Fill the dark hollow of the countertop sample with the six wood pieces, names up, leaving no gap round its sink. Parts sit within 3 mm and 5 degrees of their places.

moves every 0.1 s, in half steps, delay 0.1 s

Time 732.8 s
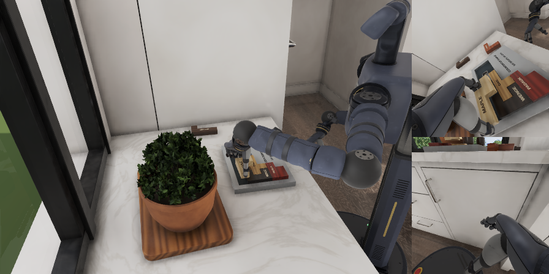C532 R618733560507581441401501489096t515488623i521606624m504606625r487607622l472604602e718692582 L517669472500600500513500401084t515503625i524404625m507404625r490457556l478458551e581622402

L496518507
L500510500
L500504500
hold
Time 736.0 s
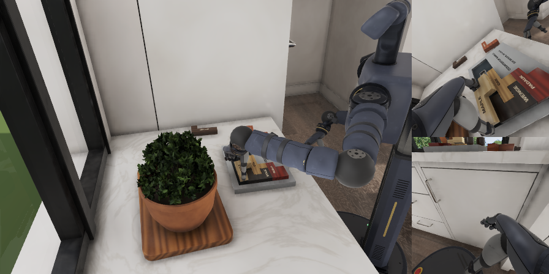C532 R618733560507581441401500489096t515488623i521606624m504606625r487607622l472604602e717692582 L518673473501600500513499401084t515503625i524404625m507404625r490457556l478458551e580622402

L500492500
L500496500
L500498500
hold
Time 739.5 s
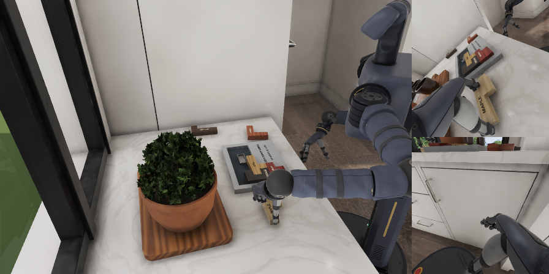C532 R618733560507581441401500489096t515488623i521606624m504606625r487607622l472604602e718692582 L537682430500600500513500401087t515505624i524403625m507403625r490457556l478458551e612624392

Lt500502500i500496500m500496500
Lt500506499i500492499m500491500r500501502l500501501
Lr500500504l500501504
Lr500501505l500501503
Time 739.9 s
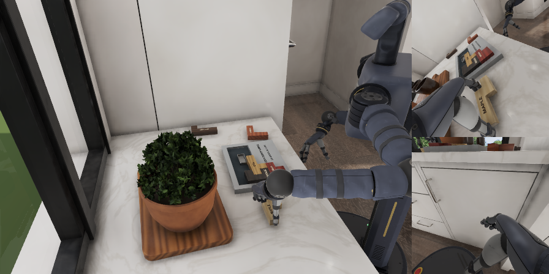C532 R618733560507581441401500489096t515488623i521606624m504606625r487607622l472604602e718692582 L537682430500600500513500401096t515508624i524398625m507398625r490457556l478459551e613624392

Lr500503505l501501505
L500496500r500503504l500500503
L500488500r500502503l500500503
L500478500r500500502l500500502
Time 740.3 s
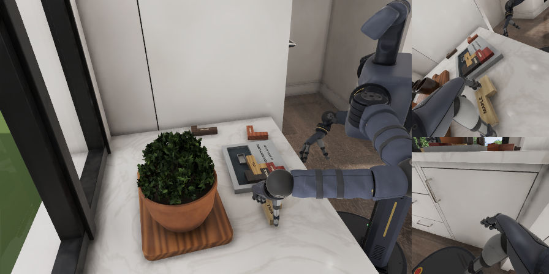C532 R618733559507581441401500489096t515488623i521606624m504606625r487607622l472604602e718692582 L537681430500600500513500401096t515512623i524394624m507393625r490460563l478460557e613624392

L500468500r500500502
L499468502
L502476501r500499501
L502486501l501501501
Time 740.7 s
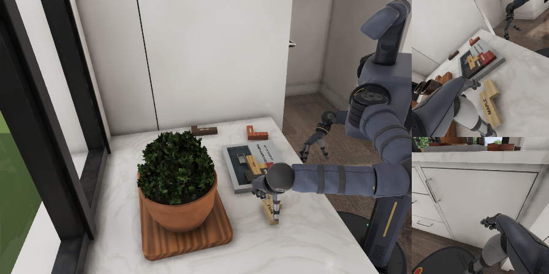C532 R618733560507581441401500489096t515488623i521606624m504606625r487607622l472604602e718692582 L537675430500600500513500401096t515512623i524394624m507393625r490460565l478460559e613623392

hold
hold
hold
L498508499
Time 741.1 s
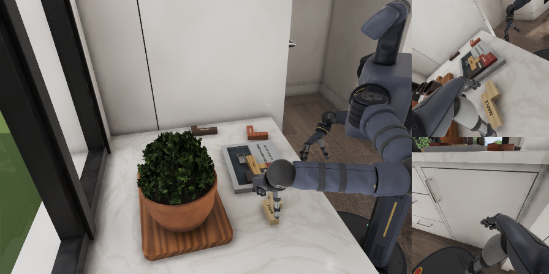C532 R618733559507581441401500489096t515488623i521606624m504606625r487607622l472604602e718692582 L537674430500600500513500401096t515512623i524394624m507393625r490460566l479461560e613623392

L498518499
L498526499
L498530499
L500530500
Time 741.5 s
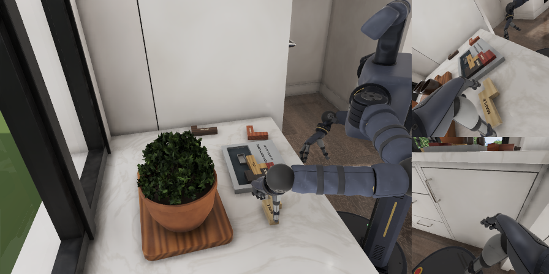C532 R618733560507581441401500489096t515488623i521606624m504606625r487607622l472604602e718692582 L537679430500600500513500401096t515512623i524394624m507393625r490460566l479461560e612623392

L500524500
L500512500
hold
hold
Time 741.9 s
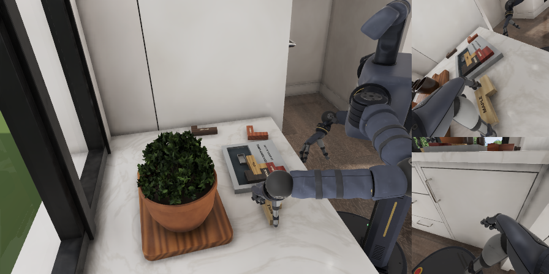C532 R618733560507581441401500489096t515488623i521606624m504606625r487607622l472604602e718692582 L536682430500600500513500401096t515512623i524394624m507393625r490460566l479461560e612623392

Lt500496501i500504501m499505500
Lt500489501i500512501m499513500
Lt500492501i500507501
Lt500495500i500505500m500506500
Lt500494502
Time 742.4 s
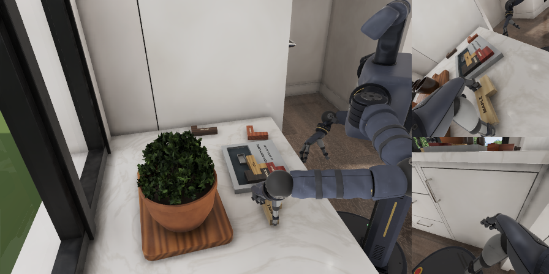C532 R618733559507581441401500489096t515488623i521606624m504606625r487607622l472604602e718692582 L536682430500600500513500401087t515505624i524403625m506403625r490460566l479461560e612623392

Lt500481502i499508501m500507500r500500498l500499498
Lt501469501i499513502m500513500r500500497l501500497
Lt501466500i499515502m500516500l501500497
Li499516502r500500497l501500498
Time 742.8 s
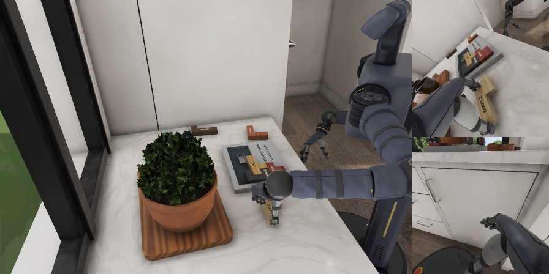C532 R618733559507581441401500489096t515488623i521606624m504606625r487607622l472604602e718692582 L536682430500600500513500401084t515502625i524403626m506403625r490460564l479461557e612623392

Lt501467499i499518501m500518499r500500497l500500498
Lt501466499m500519499l500500498
L500498500t501465498i499518501r500500497l500500498
L500488500
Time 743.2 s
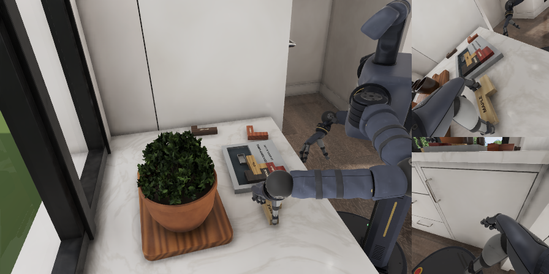C532 R618733560507581441401500489096t515488623i521606624m504606625r487607622l472604602e718692582 L536682430500600500513500401083t515502625i524404626m506403625r490460561l479461555e612623392

L499476502t501466499m500518499r500499497l500499498
L499456506e497504501
L495440515t501468499i499516501m500517499l500499498e493506501
L481438542t501469499m500516499r499499499
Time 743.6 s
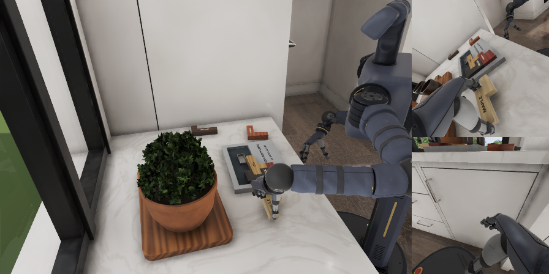C532 R618733560507581441401500489096t515488623i521606624m504606625r487607622l472604602e717692582 L536674431500600500513500401083t515502625i524404626m506403625r490459557l479460552e612624392

L468446573
L460466594t501470500i499515501r500499499l500499499
L456486603t501471500i499514501m500515499r500499499
L455498605t501472500
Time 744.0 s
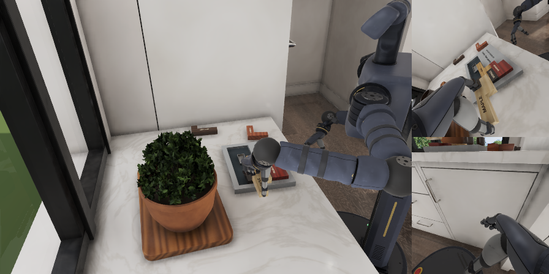C532 R618733560507581441401500489096t515488623i521606624m504606625r487607622l472604602e717692582 L529666447500600500513500401083t515502625i524404625m506404625r490458556l478459551e603623393

L456502603t501473500i499513501m500514499r500499499
L460508594
L465514579t501474501
L479518552t501475501i500512502m499513500
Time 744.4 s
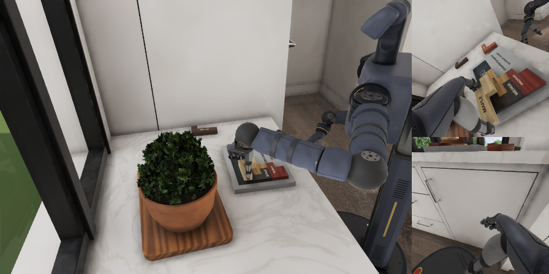C532 R618733560507581441401500489096t515488623i521606624m504606625r487607622l472604602e717692582 L520667468501600500513500401084t515502625i524404625m506404625r490457556l478458551e586622399

L490520524
L497516505m500512500
L500512500t501472500i499513501m500514499
Lt501469500i499515501m500516499
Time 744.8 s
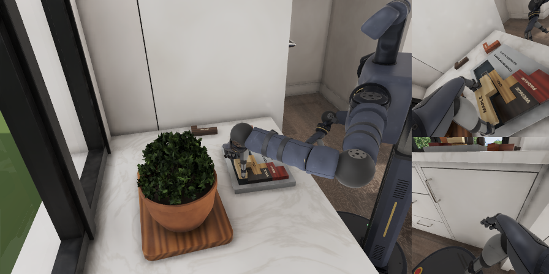C532 R618733559507581441401500489096t515488623i521606624m504606625r487607622l472604602e717692582 L517671473500600500513500401084t515502625i524404626m506404625r490457556l478458551e580622402

Lt501468500
Lt501469500
Lt501470500m500515499
hold
L499502502499500497500
L496506503500500496500
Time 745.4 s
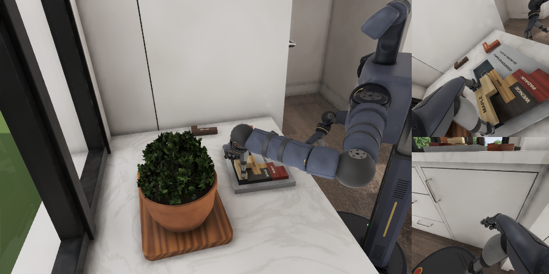C532 R618733559507581441401500489096t515488623i521606624m504606625r487607622l472604602e717692582 L517672473500600500513500401083t515502625i524404626m506404625r490457556l478458551e580622402

L496512503t501471500i499513501
L498514499
L503512499
L505510498
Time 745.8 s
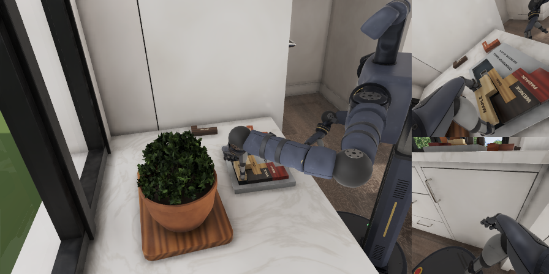C532 R618733560507581441401501489096t515488623i521606624m504606625r487607622l472604602e717692582 L517674474502600500513500401084t515502625i524404626m506404625r490457556l478458551e579623402

L504514500
L503518499t501472500m499514499
L500518500t501473500
L501518498
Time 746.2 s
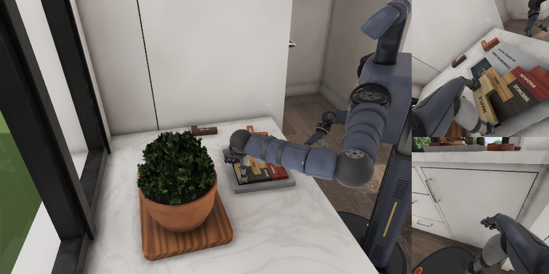C532 R618733560507581441401500489096t515488623i521606624m504606625r487607622l472604602e717692582 L517677473502600500513500401084t515502625i523404626m506404625r490457556l478458551e580623402

L503514499t502473501m500513500
L503512499
Lt503475501i500512501
L504508500496502498500
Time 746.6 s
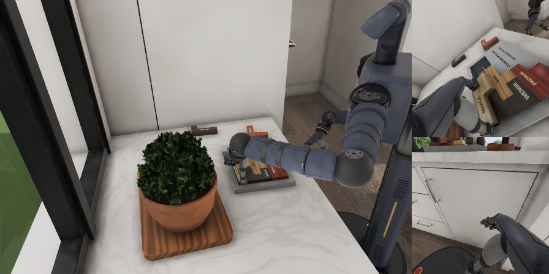C532 R618733560507581441401500489096t515488623i521606624m504606625r487607622l472604602e717692582 L517679473502600501513501401084t514502625i523404625m505404625r490457556l478458551e579623402

Lt503474501
hold
L504504500
L504498500
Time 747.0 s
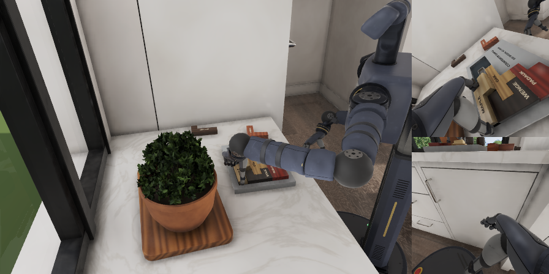C532 R618733559507581441401500489096t515488623i521606624m504606625r487607622l472604602e717692582 L517679473502600501513501401084t514502625i523404625m505404625r490457556l478458551e579623402

L504488500
L504478500
L502472501
L502474501
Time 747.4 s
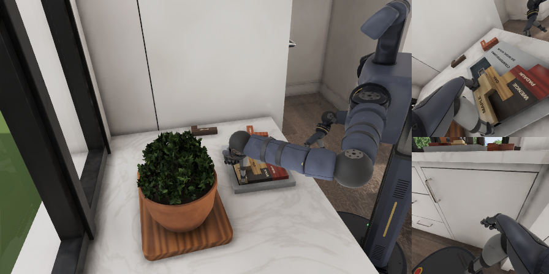C532 R618733559507581441401501489096t515488623i521606624m504606625r487607622l472604602e717692582 L517676473502600500512500401084t515502625i524404625m505404625r490457556l478458551e579623402

L502480501t503475501m500513500
L500486500
L500492500t501475501m500512500
L500496500
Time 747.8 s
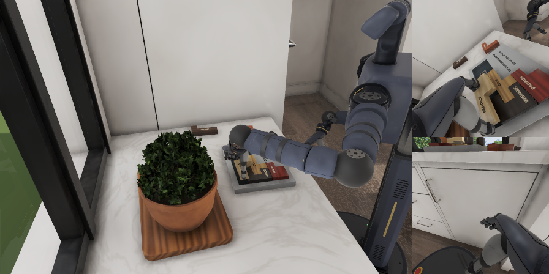C532 R618733560507581441401500489096t515488623i521606624m504606625r487607622l472604602e717692582 L517672473502600500512499401084t517503625i524404625m505404625r490457556l478458551e579622402

hold
hold
L502486492500496500500
L504472478500492500500
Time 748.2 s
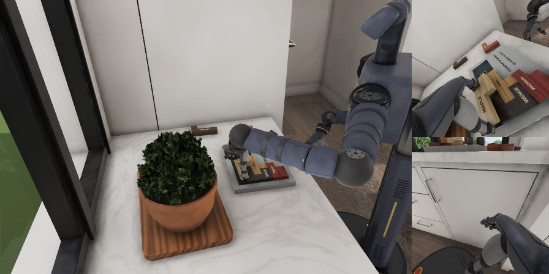C532 R618733560507581441401501489096t515488623i521606624m504606625r487607622l472604602e717692582 L518671473502600500513499401084t516503625i524404625m505404625r490457556l478458551e580622402

L514470444500482500500
L525478410502472501500t499475501m501512500e579500461
L531486384501466503500e601504458
L532494373499462502500e609504465
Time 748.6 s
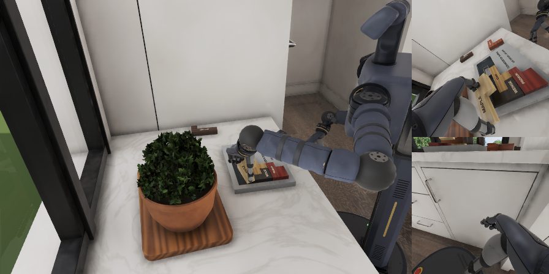C532 R618733559507581441401501489096t515488623i521606624m504606625r487607622l472604602e717692582 L522666455501600501532500405084t515502625i524404625m506404625r490457556l478458551e596622395

L533500371500460500500e606502475
L531502375500460500500e598502482
L530508381497462501500e586502489
L526516394497466501500t501474501i499513502m500513500e570506499
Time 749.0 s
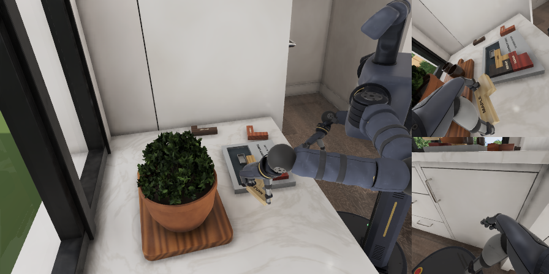C532 R618733560507581441401500489096t515488623i521606624m504606625r487607622l472604602e717692582 L528666431500600501555501417084t515502625i524404625m506404625r490457556l478458551e613623392

L518524428500478500500e545502500
L509528464500490500500e520502501
L501530489498496499500t501471500i499515501m500515499e506506501
L498528499t501469500i498516501m500516499e500506500
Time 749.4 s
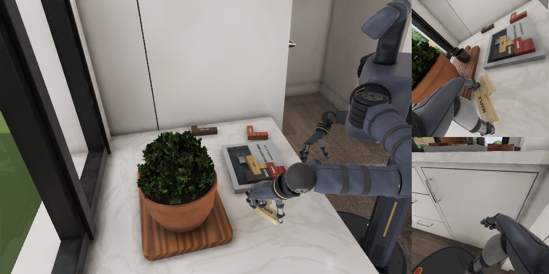C532 R618733559507581441401500489096t515488623i521606624m504606625r487607622l472604602e717692582 L531672417500600501567500425084t515502625i524404626m506403625r490457556l478458551e623624391

L499528502t502468500m500517499
L502528501m500516499
L502524501t502469500i499515501
L500522500
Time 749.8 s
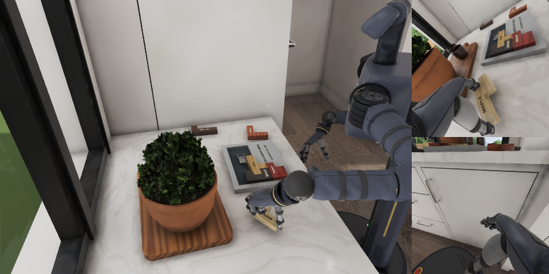C532 R618733559507581441401500489096t515488623i521606624m504606625r487607622l472604602e717692582 L531678418500600500567500426083t515502625i524404626m506404625r490457556l478458551e623625391

L500518500
L499514502t501470500m500515499
L499510502
L500508500
